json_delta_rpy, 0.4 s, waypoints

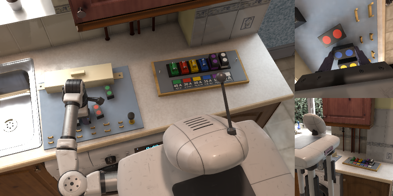R 635 276 34, 1 -1 -100, -99 14 -1, 62. Base. Camera -58 200 1252, 49 -14 -86, -30 -95 -1

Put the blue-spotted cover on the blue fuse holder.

{"arm": {"position": {"x": 1.0, "y": -7.6, "z": 52.6}, "grip": 0.51}, "base": {"forward": 0.1, "left": 0.0, "turn_left": 0.0}}
